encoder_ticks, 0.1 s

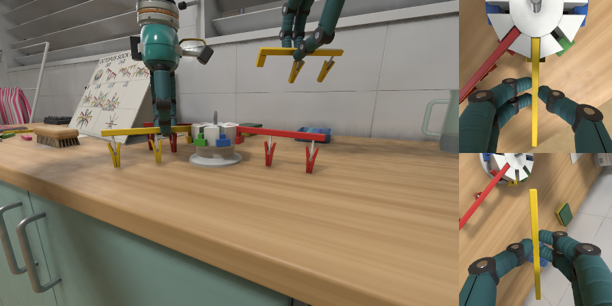R joints 108 66 -57 116 72 -84 56, 562 -110 1081, 62 16 -77, 72 28 64, 3, tips 0 -10 145, 12 10 147, -12 10 147. L joints 109 50 -69 86 94 -96 76, 550 108 957, 1 2 -100, -96 -27 -2, 4, tips 0 11 145, 12 -11 146, -12 -10 147. Torso joints 419. Base. Head 0 14. Camera 194 0 1000, 97 0 -25, 0 -100 0
3280,2793,1404,3370,2863,1089,2689,3,0,-10,145,12,10,147,-12,10,147,3287,2614,1263,3026,3116,952,2918,4,0,11,145,12,-11,146,-12,-10,147,419,0,0,2048,2048,2211

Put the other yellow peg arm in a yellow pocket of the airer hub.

3280,2793,1404,3370,2863,1088,2689,0,0,-1,141,12,2,143,-12,1,143,3287,2614,1263,3026,3116,952,2918,7,0,13,145,12,-13,146,-12,-12,147,419,0,0,2048,2048,2211
